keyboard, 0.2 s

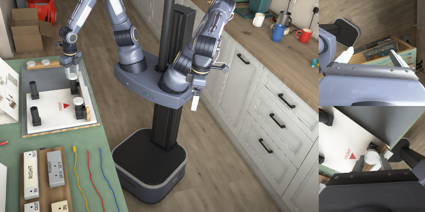R -376 892 1312, 0 100 -1, 53 1 85, 46. L 199 683 908, 0 100 0, -13 0 -99, 110. Base. Camera 1879, 6 63 78, 100 -9 0

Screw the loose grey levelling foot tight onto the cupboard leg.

R> e24 x4
